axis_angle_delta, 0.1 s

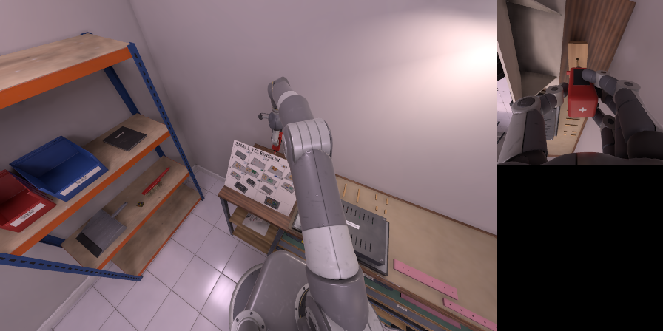R 678 367 1115, 4 -10 -99, 99 14 3, 36, tips 0 -30 175, 30 11 176, 0 29 178, -30 4 176. Base. Head 28 52. Camera 7 193 1743, 54 29 -79, 47 -88 0

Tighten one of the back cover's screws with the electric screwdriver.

position: -0.8 -2.7 3.8; gripper: 2.1; thumb: 0.0 2.8 -1.1; index: 0.0 -0.8 -0.4; middle: 0.0 -2.3 -0.7; ring: 0.0 -0.8 -0.3
head: -0.1 0.0
